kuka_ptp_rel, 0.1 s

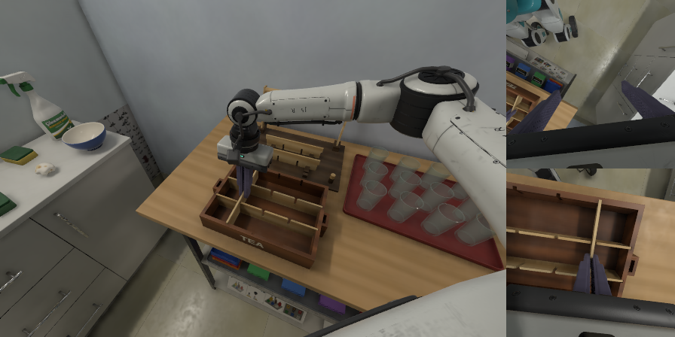R joints 90 26 -101 85 -84 78 -83, 495 -106 58, -5 5 -100, 64 77 0, 4. L joints -5 124 28 114 -50 92 -144, 337 330 322, 0 0 -100, 0 100 0, 128. Torso joints 371. Base. Head -17 46. Camera 147 -24 521, 67 -21 -72, -30 -96 0

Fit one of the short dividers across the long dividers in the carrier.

R: PTP_REL {A1 -0.18, A2 -0.03, A3 -0.08, A4 -0.10, A5 -0.12, A6 -0.17, A7 -0.05}
R: GRIP(0.3)
